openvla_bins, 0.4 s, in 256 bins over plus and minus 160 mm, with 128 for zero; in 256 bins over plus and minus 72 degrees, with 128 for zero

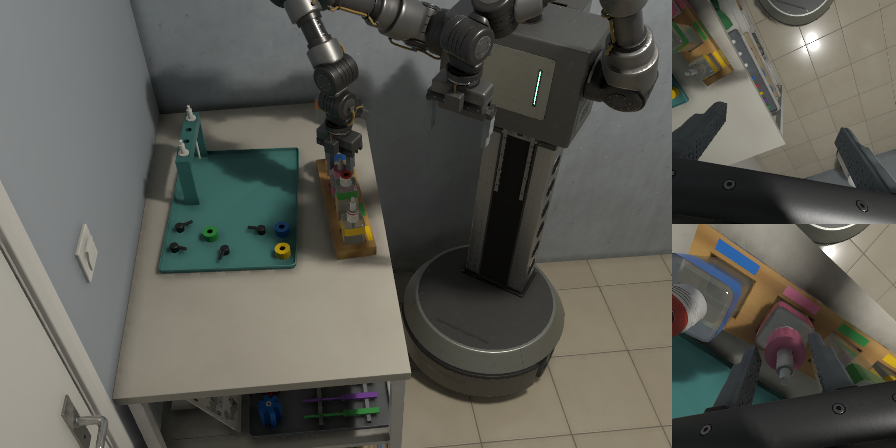R 11 -146 1823, 3 71 70, 82 38 -42, 49. L 247 -188 1419, 4 71 71, 84 36 -41, 110. Base. Camera 1289, -4 -71 -71

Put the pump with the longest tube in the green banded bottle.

124 87 87 128 128 128 114 128 128 128 128 128 128 255 128 128 128
